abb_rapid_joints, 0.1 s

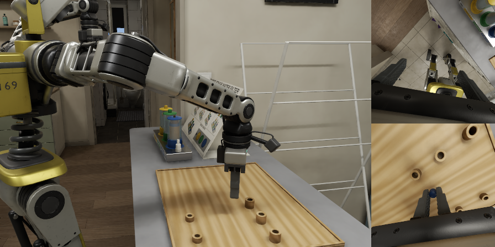R joints 64 103 -88 95 -87 66 50, 269 -575 66, 0 -1 -100, -85 -53 0, 15. L joints 136 49 -101 117 127 -98 68, 320 180 361, 0 0 -100, 0 -100 0, 110. Torso joints 475. Base. Camera -294 -958 414, 69 68 -25, 70 -71 0
T_ROB_R: MoveAbsJ [64.4,102.5,-88.2,95.2,-86.7,66.4,50.0], vmax, fine, tool0;
T_ROB_R: g_MoveTo 15.0;
T_ROB_L: MoveAbsJ [135.8,49.4,-100.8,117.1,127.3,-98.4,67.7], vmax, fine, tool0;
T_ROB_L: g_MoveTo 110.0;
Set_torso [474.8];
Set_base [0.0,0.0,0.0];

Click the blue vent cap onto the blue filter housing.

T_ROB_R: MoveAbsJ [65.1,101.6,-83.8,101.9,-89.0,71.4,51.6], vmax, fine, tool0;
T_ROB_R: g_MoveTo 0.0;
T_ROB_L: MoveAbsJ [135.8,49.5,-100.9,117.2,127.3,-98.4,67.7], vmax, fine, tool0;
